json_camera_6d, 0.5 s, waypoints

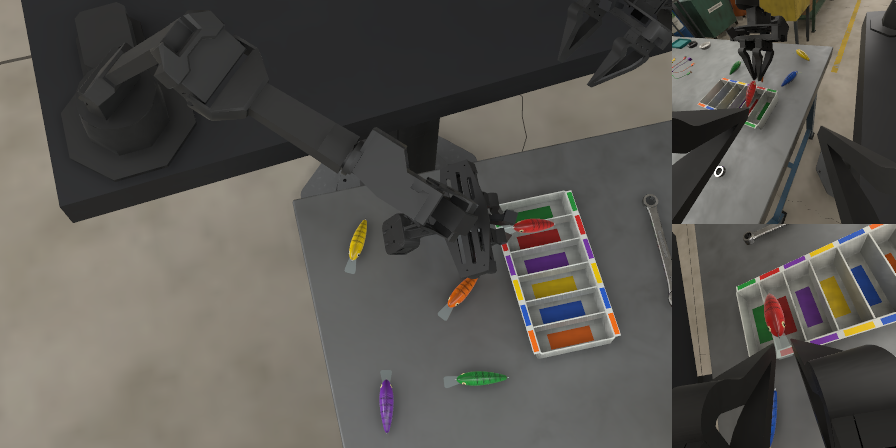R 225 8 1242, 59 16 79, 14 94 -30, 15. L 329 -210 1219, -54 76 35, -40 -60 69, 66. Camera 1223, -6 -39 -92
{"right": {"position": [0.225, 0.008, 1.242], "rotation": [0.797, -0.289, -0.531, 0.142, 0.943, -0.301], "gripper": 0.015}, "left": {"position": [0.329, -0.210, 1.219], "rotation": [-0.738, -0.230, -0.635, -0.403, -0.604, 0.687], "gripper": 0.066}}

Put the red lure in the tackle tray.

{"right": {"position": [0.245, 0.016, 1.259], "rotation": [0.776, -0.286, -0.562, 0.103, 0.937, -0.333], "gripper": 0.014}, "left": {"position": [0.329, -0.211, 1.219], "rotation": [-0.736, -0.230, -0.636, -0.404, -0.605, 0.686], "gripper": 0.066}}
